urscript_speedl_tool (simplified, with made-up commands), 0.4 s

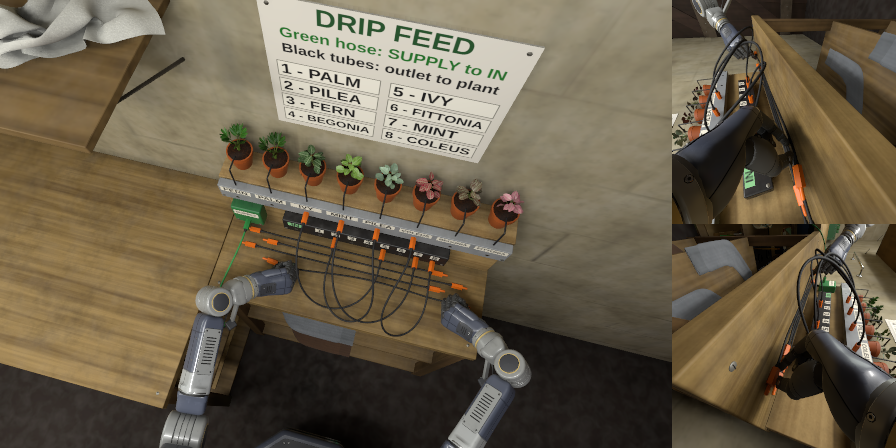R 318 1187 263, 19 61 77, -97 0 24, 1, tips 13 35 124, 16 58 125, 6 44 74, -10 41 66, -21 39 59. L -125 1190 357, 20 61 77, -97 0 24, 2, tips 15 -35 124, 16 -59 125, 6 -44 74, -10 -40 66, -21 -39 59. Base. Camera 1985, 1 93 38, 100 -1 0

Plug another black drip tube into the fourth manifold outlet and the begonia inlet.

right: speedl(in_tool([0.075, 0.000, -0.096, 0.00, 0.00, 0.00]), a=5)
right: rq_move(252)
right: set_thumb([0.000, 0.000, 0.000])
right: set_index([0.000, 0.000, 0.000])
right: set_middle([0.000, 0.000, 0.000])
right: set_ring([0.000, 0.000, 0.000])
right: set_little([0.000, 0.000, 0.000])
left: speedl(in_tool([0.060, 0.001, -0.076, 0.00, 0.00, 0.00]), a=5)
left: rq_move(255)
left: set_thumb([0.001, -0.042, -0.012])
left: set_index([0.006, 0.044, -0.017])
left: set_middle([0.000, 0.000, -0.007])
left: set_ring([0.000, 0.000, -0.007])
left: set_little([0.002, 0.000, -0.008])
set_base([0.000, 0.000, 0.000])
